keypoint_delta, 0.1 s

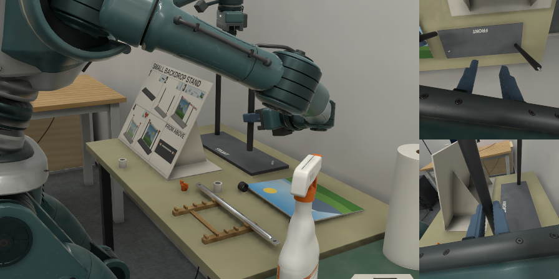R 107 316 1143, -62 25 75, 77 -1 64, 15. L 54 196 1321, 0 100 1, -20 -1 98, 38. Base. Camera 465, 1 31 95, 100 -2 0

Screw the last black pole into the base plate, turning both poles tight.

R500500500512500509489500490 L514483454475501488523500510 B500500500
